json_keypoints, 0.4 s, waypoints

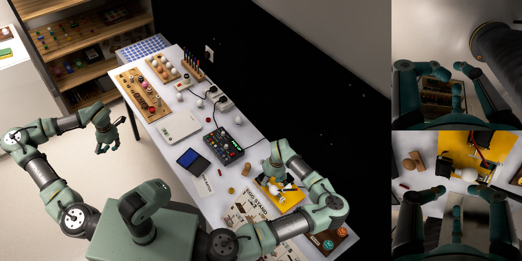R 459 -387 160, 0 -1 -100, -87 -49 0, 49, tips 0 -32 146, 29 16 147, -28 16 147. L 419 300 267, 0 0 -100, -1 -100 0, 10, tips 0 0 147, 16 -10 109, -17 -10 108. Base. Camera -192 -189 1362, 57 12 -81, 19 -98 0
{"right": {"points": [459.0, -385.9, 280.3, 488.8, -369.5, 160.2, 428.7, -403.7, 160.5], "thumb": [0.0, -32.3, 146.1], "index": [28.5, 16.0, 146.6], "middle": [-28.3, 16.2, 146.5]}, "left": {"points": [419.0, 300.4, 387.0, 419.0, 285.2, 267.0, 419.2, 314.9, 266.9], "thumb": [0.0, 0.3, 147.1], "index": [16.3, -9.9, 108.5], "middle": [-16.5, -9.7, 108.3]}, "base": [0.0, 0.0, 0.000]}

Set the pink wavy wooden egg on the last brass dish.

{"right": {"points": [458.9, -387.1, 280.1, 488.7, -370.5, 160.0, 428.5, -404.9, 160.3], "thumb": [0.0, -33.1, 146.1], "index": [28.6, 16.1, 146.6], "middle": [-28.3, 16.3, 146.5]}, "left": {"points": [418.6, 299.1, 387.4, 418.7, 284.0, 267.5, 418.9, 313.8, 267.4], "thumb": [0.0, 0.1, 146.7], "index": [16.4, -10.0, 108.4], "middle": [-16.6, -9.8, 108.2]}, "base": [16.9, 17.0, 0.000]}
